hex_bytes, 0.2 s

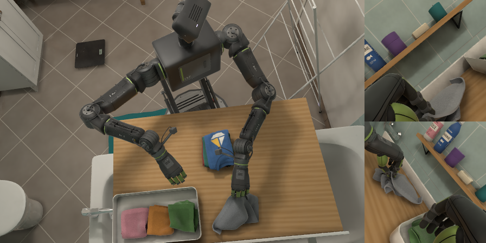R -148 1223 255, 13 98 -16, 62 -20 -76, 31, tips 15 24 124, 21 69 125, 4 70 125, -13 70 122, -27 71 109. L 89 1308 174, -7 88 -47, 11 48 87, 0, tips 16 -39 124, 21 -51 126, 3 -48 125, -12 -47 121, -28 -49 109. Base. Camera 2248, -10 92 38, 99 11 0

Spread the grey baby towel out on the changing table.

8188047E07DB855852AE18008008008008008008008008008008008008008008007C37AA71582F7FE802FFF800800800800800800800800800800800800800800800800800800
